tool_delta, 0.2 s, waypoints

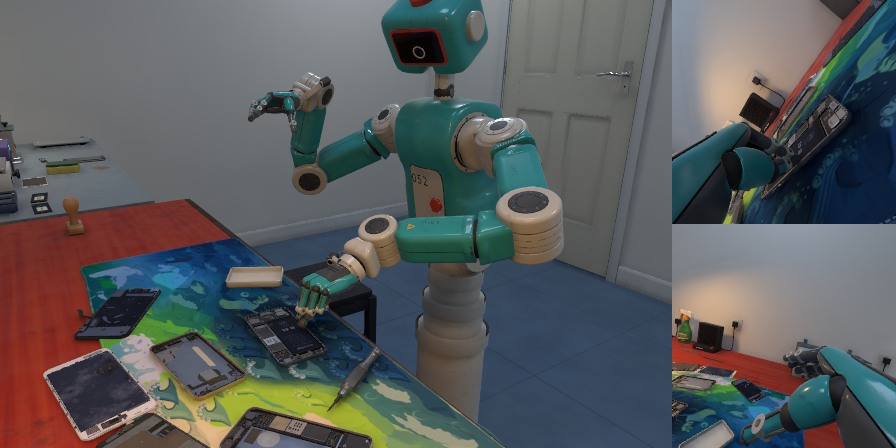R -112 110 934, -4 60 -80, -86 -43 -28, 63, tips 10 -8 81, 14 69 82, 3 70 83, -8 70 80, -19 69 68. L -47 343 613, -36 88 -30, 68 47 56, 0, tips 7 -34 80, 13 -31 82, 4 -29 46, -6 -27 40, -14 -26 36. Camera 1108, 0 31 95, 100 1 0

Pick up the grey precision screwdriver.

R500500500500500500500 L498511496500500500500t504492498i500511495m500500499r499499499l500499499
